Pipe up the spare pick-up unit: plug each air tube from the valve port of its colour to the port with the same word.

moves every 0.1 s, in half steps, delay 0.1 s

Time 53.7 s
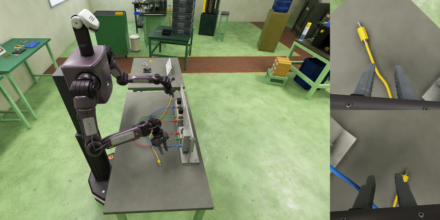C540 R504744426528591469425500434030e409693400 L524748591530591530571500429031e417692573

R474524489500536500500 L508510556500468500500
R474524489500536500500 L508512554500470500500
R476526489500534500500 L507514551500472500500
R480526491500532500500 L507514547500472500500
R483522494500526500500 L504514536500478500500
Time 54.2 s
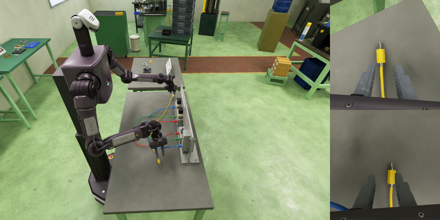C540 R498751423516591461407500463030e411692399 L526752607520591537588500453031e426688574

R487518495500520500500 L504514525503484499500
R492514497500514500500 L501514515503488499500
R496510499500508500500 L498510506500494500500
L496504499500498500500
hold
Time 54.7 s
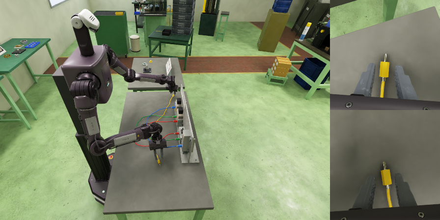C540 R496756422509590458403500477030e412693401 L527756612515591539593500464031e432685574

hold
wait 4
R497500497
hold
hold
hold
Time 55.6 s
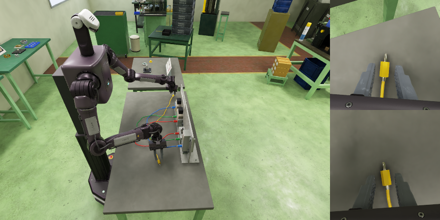C540 R496756422509590459403500477030e412693401 L527756612515591540593500465031e432685574

R499514496500506500500 L498514499
R498530493500510500500 L498530499e517490500
R498532495501508498500 L498532499500502500500e517490500
R498528499 L497526501
R496520501 L496518499
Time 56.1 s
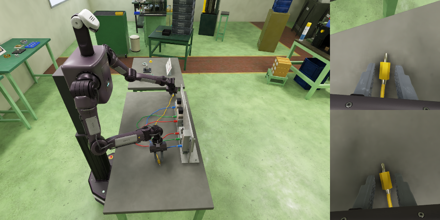C540 R496762421508590458402500482030e413694402 L528762612515591540593500464031e434684574

R496512499 L497510497
R496508499 L497504497
R498502499
hold
R500500500500500500470 L496500499500500500470
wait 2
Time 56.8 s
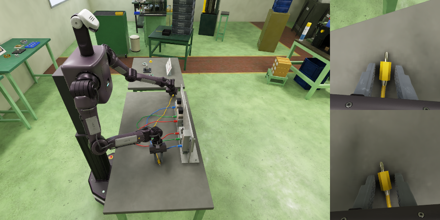C540 R496764421508590458402500482030e414694403 L527764612515590540593500464030e435684573

hold
hold
hold
hold
hold
R498494499500498500500 L499494497
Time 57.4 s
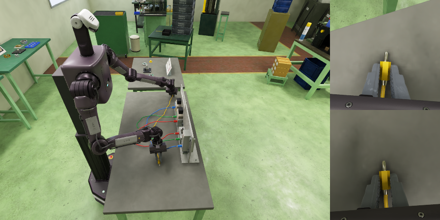C540 R496764421508590458402500482015e414694403 L527764612515590540593500464015e435684573

R498486499501494503500 L499484497500504500500
R499476497501490503500 L499468497500508500500
R498468499499484502500 L496454494500512500500
R500458500499478504500 L493442483498518499500
R502452501498472506500 L494436470500522500500
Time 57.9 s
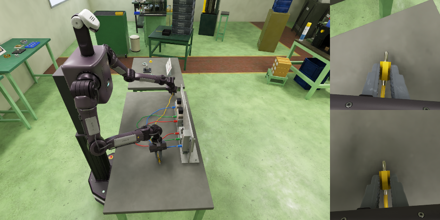C540 R496758422510591459404498472015e412693401 L527757611518591538590500457016e431685575

R506452502498466506500 L488440455500526500500
R508454503498464506500 L485450440500530500500
R509452503498464506500 L483464428500530500500
R511452506496464505500 L481474423500530500500
R512454508496464505500 L479484421500530500500
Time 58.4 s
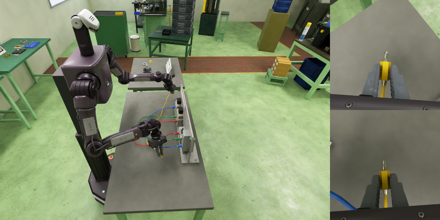C540 R499745423519591462419493442015e409693399 L524743596528590532575500434016e420690574

R516454510496464505500 L480492419500530500500
R518456515496462505500 L478496418500530500500
R520456516495462502500e507508522 L478498418500530500500e479506493
R521456514495464502500e511508523 L479500416500532500500e483504494
R522460516494464504500 L480500419500530500500e486506491
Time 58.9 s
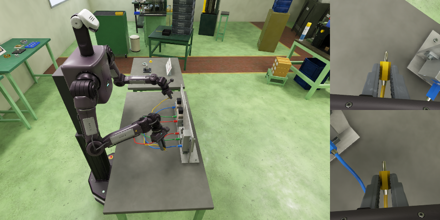C540 R504733426529590466445486417015e410694401 L519742573536590523552500415016e411694571

R526462518495464502500 L480500419498530499500e489506490
R529462519495464502500 L480502419497530501500
R532464518495464502500 L485504418500530500500
R533466516493464502500 L487508417500530500500
R535470515494466500500 L493514423500528500500
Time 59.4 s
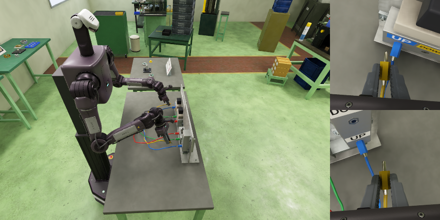C540 R512722431537589473478480405015e414696408 L515743550541590511525500403016e407695569

R538474513496468501500 L501520430500526500500
R535482510496474501500 L513526452500520500500
R530488506496480499500 L520526473498514499500
R522494504498488499500 L517520489498510499500
R512496502500494500500 L510512497500506500500
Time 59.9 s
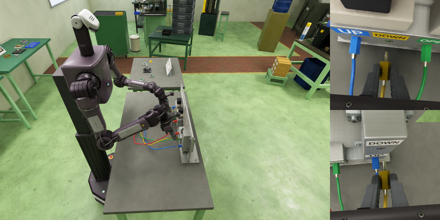C540 R522717434543588479502476403015e421696413 L518749536543590503506500400016e412695569

R504498501 L504504499
R500498500501498498500
hold
hold
hold
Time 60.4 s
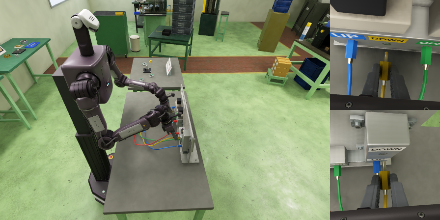C540 R523717435543588480505476403015e422696413 L519751536543590502504500400016e413694569

R504498499 L504498501
R511498500 L510498501
R513498500 L515498501
R512500502 L515498499
R513498500 L515498499
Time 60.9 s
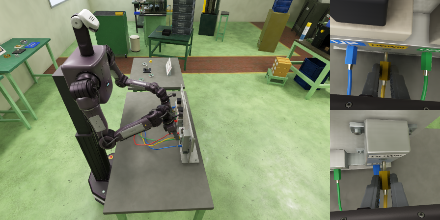C540 R526717435543588480504476403015e424695414 L522751536543590502504500400016e415694568

R513498500 L513498500
R509498499 L510498501
hold
hold
R517498500 L515498501
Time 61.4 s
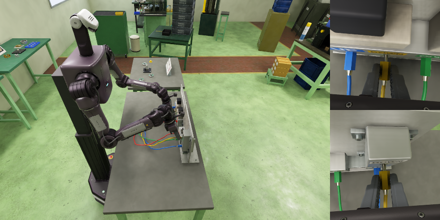C540 R528717435543588480505476403015e426695414 L524750536542591502504500400016e418694567

R528498499 L525498501
R528500499499500496500 L528498499499500497500
R528500499 L527500501499500496500
R528500499 L528500499
R530500500 L528500499
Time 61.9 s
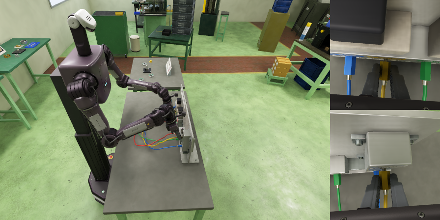C540 R529717435542588479504475403015e430693414 L525750536542591502504501400016e421693565

L530500500498498495500
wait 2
R523500500502500494500
L523500500499500496500
hold
R521500501 L521500501
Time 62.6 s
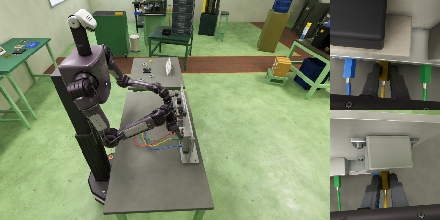C540 R530717435543588479504475403015e430693414 L526751536542591502504501400016e422693565

R511498500501500496500 L509498499
R498498499501500498500 L498498499499500497500
R496498499 L494498498
R496498499
L496498499
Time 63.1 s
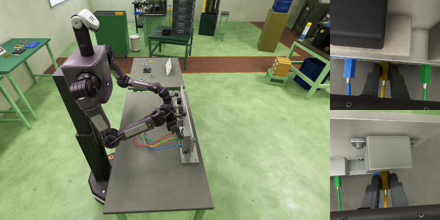C540 R530717435543588480504476403015e428694414 L526751536542590502504500400016e420693566

L496498499500500500500
hold
hold
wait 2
R494498500
hold
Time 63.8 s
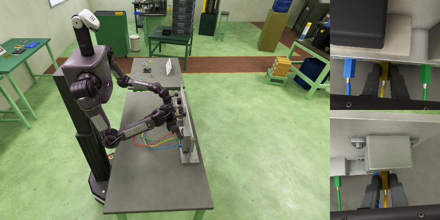C540 R530717435543588480504476403015e428694414 L526751536543590502504500400016e419694566

hold
R492498499500500500515 L494498500500500500515
hold
hold
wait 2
R497498501
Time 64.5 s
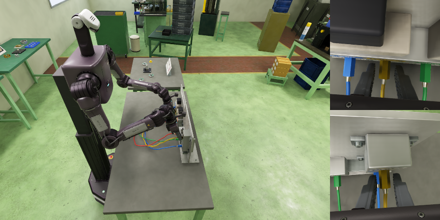C540 R530717435543588480504476403030e427694413 L526750536543590502504500400031e419694566

R497496501 L498496499
R491490501501500498500 L489488500
R477478498499500496500 L474476501
R460464492499500491500 L456460504
R447454483501500485500 L440448508
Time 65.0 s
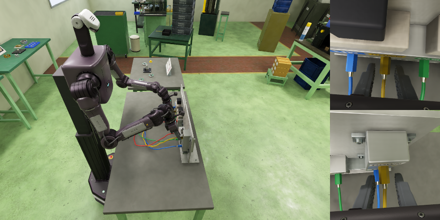C540 R528715435545587480504476403030e425695414 L523748536542591502504500400031e416694566

R437450473502500482500 L425442514
R438456465500500483500 L425444520e439514474
R447466464499500485500 L434454523e447512464
R462478470500500487500 L452468521e461510461
R476488479501500492500 L469480515e478506467
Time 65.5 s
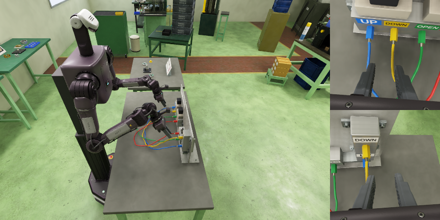C540 R512703427558579481500476403030e407696408 L505733540543590502504500400031e399698561

R488494487 L484490509
R495496496 L494496504
L497498501
hold
hold
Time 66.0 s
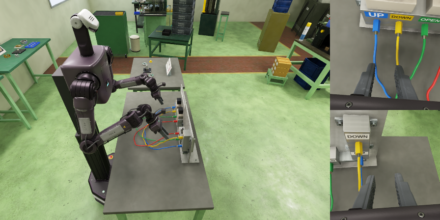C540 R509701424560577481500476403030e401696407 L501730542543590502504500400031e395699557

hold
hold
R500500500
hold
hold
hold
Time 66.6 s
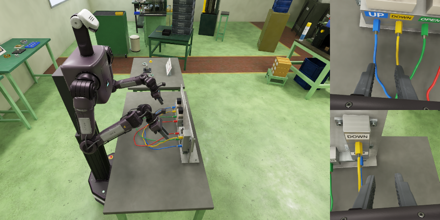C540 R509701424560577481500476403030e401696407 L501730542543590502504500400031e395699557

hold
hold
hold
hold
hold
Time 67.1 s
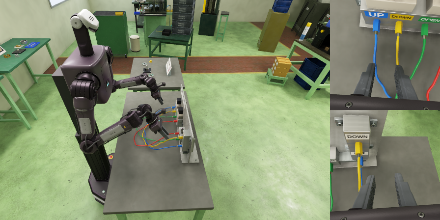C540 R509701424560577481500476403030e401696407 L501730542543590502504500400031e395699557

hold
hold
hold
hold
hold
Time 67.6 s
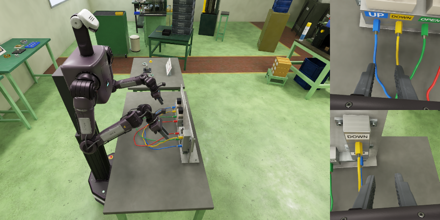C540 R509701424560577481500476403030e401696407 L501730542543590502504500400031e395699557

done
